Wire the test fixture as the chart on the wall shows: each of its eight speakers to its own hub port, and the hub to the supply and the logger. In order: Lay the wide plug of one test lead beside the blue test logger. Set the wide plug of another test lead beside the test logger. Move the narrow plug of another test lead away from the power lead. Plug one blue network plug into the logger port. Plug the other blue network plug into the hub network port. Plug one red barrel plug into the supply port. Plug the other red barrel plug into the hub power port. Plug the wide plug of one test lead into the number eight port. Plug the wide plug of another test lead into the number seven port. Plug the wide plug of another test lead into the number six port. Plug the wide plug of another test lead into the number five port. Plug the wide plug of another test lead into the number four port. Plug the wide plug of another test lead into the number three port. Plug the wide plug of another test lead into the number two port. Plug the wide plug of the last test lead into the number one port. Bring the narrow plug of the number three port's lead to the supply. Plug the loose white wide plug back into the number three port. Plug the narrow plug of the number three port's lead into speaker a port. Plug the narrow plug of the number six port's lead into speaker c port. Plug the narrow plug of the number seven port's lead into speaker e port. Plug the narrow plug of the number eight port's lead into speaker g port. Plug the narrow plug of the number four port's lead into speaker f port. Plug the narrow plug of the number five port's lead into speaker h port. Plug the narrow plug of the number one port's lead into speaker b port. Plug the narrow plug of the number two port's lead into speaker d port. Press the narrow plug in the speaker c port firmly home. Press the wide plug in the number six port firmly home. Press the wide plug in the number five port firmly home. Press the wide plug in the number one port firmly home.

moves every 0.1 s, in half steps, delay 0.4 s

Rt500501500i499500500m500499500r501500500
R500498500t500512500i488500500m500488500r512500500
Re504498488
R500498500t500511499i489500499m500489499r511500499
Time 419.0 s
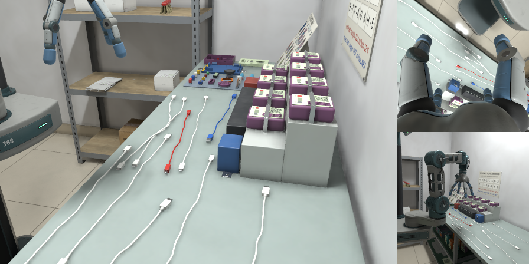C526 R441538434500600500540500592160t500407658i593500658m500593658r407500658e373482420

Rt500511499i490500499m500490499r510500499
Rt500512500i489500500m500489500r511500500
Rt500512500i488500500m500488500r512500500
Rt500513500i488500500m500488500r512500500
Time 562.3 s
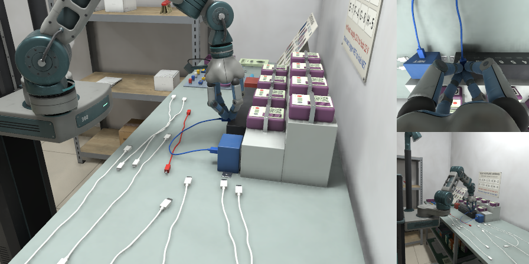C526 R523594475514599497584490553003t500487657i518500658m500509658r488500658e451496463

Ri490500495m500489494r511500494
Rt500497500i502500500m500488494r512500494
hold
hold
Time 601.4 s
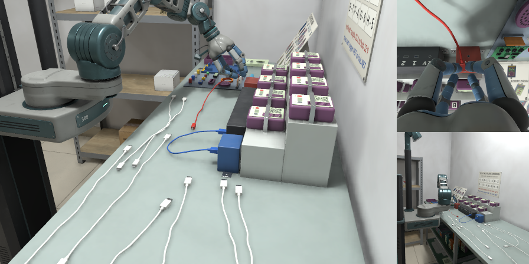C526 R538594573557581486573458555028t500485655i519500656m500532664r468500664e461516534

R497500501
R493500501
R485502503
R476508508498500499500
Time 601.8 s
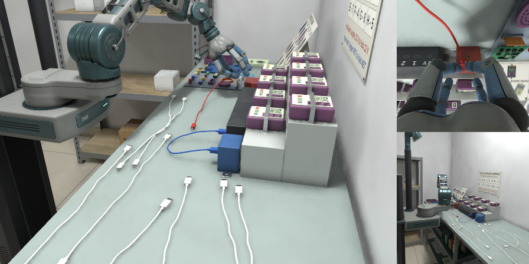C526 R538594573557581486573458555051t500485656i519500656m500555666r445500666e461516534

R469514513497502496500
R469526516499504493500
R475536519498504490500
R481540520497504489500
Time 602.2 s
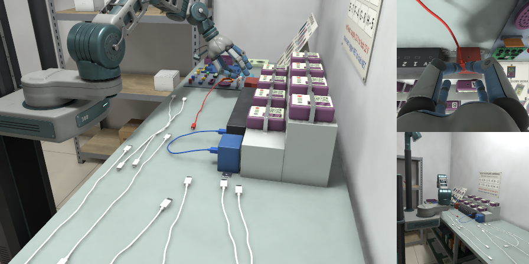C526 R536594573557581486573458555055t500485656i519500656m500559666r441500666e459515534

R484538519497504489500
R489530512498504490500
R494520508499502493500
hold
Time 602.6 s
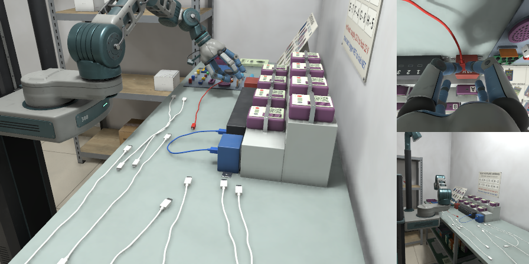C526 R530600577561577483572455553055t500485656i519500656m500559666r441500666e456520540

R499502502
hold
hold
Rm500506498r493500498
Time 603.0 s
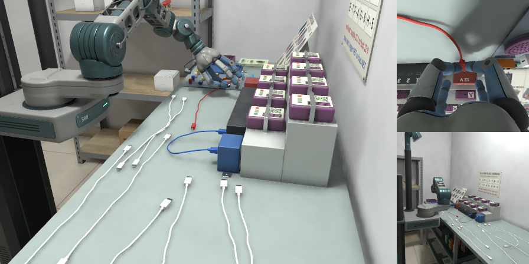C526 R528605579565574481570452552055t500485656i519500656m500559666r441500666e454524544

hold
Rm500506498r492500498
Rm500506498r490500498
Rm500507497r490500497
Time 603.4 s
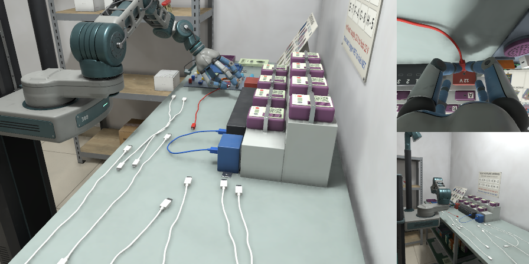C526 R528606579565573481570451553056t500485656i519500656m500561665r440500666e454524544

Rm500507497r490500497
Rm500509497r490500497
hold
hold
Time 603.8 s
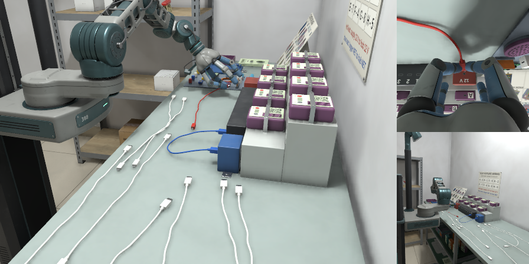C526 R528606579565573481570451553063t500485656i519500656m500567663r430500663e454524544

R505500498499502497500
R513500496497504496500
R525502495498508495500
R531502491499510493500
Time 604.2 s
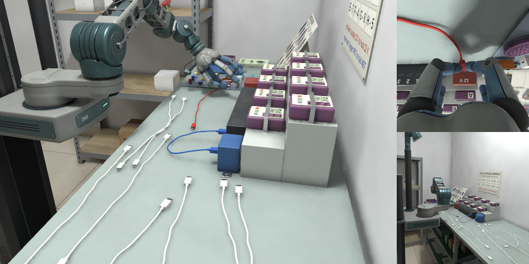C526 R528606579565573481570451553072t500485656i519500656m500577660r419500660e454524544

R531500491499508493500
R529500492499506493500
R519500494
R510500498
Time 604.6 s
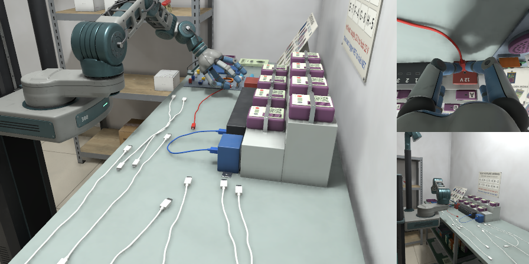C526 R532606578567571477571450550073t500485656i519500656m500577660r419500660e455526546

hold
hold
hold
R503500499
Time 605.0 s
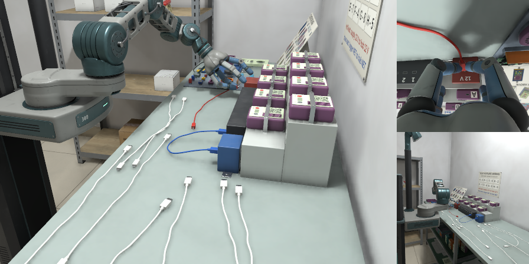C526 R537606577568569474571448548073t500485656i519500656m500577660r419500660e458529549

R505500498
R508500497
R508498497
R507498499
R507498499
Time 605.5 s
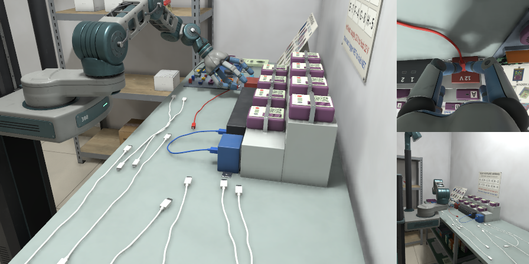C526 R538606577568568475570448548073t500485656i519500656m500577660r419500660e458529549

hold
hold
hold
R500500500m500506498r494500498
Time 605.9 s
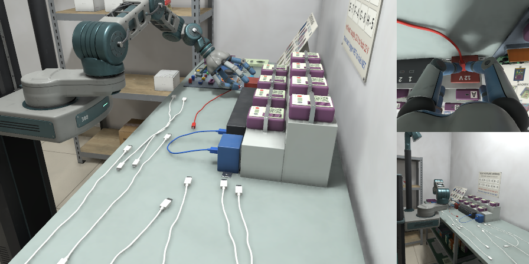C526 R540606576568568474570448548073t500485656i519500656m500577660r419500660e459529549

R501502498
R504502497r495500498
R509500496
R512500495
R511500497
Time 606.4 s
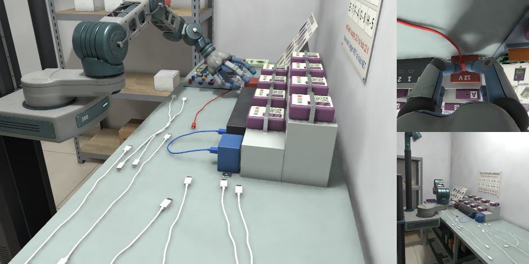C526 R540606576568568475570448548077t500485656i519500656m500581658r415500659e460529549

R511500497
R511498497
R512498495
hold
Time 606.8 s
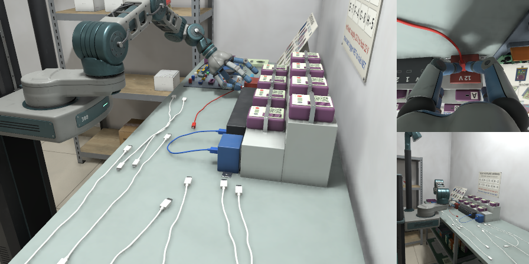C526 R542606576568568475570448548078t500485656i519500656m500583658r413500658e460529548

R512500495
hold
hold
hold
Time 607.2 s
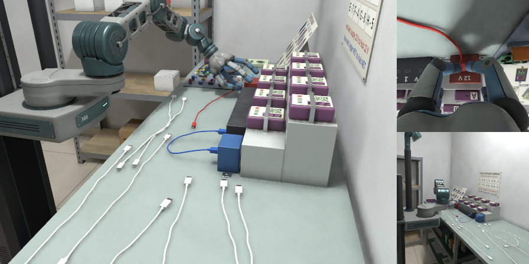C526 R542606576568569475571448548079t500485656i519500656m500583658r413500658e461530548

R509498496
R505498498
R503498499
R503500499
R503500499
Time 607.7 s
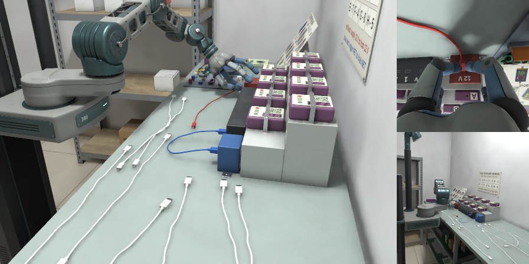C526 R542606576568569475571448548079t500485656i519500656m500583658r413500658e461530548

hold
hold
Rt500487500i507500499
Rt500490497
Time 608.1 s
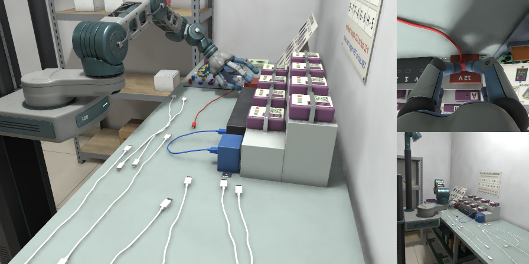C526 R542606576568569475571448548078t500485656i519500656m500583658r413500658e461529548

Rt500490497i507500499
Rt500493500i507500501
Rt500498503i503500502
Rt500501504i500500502
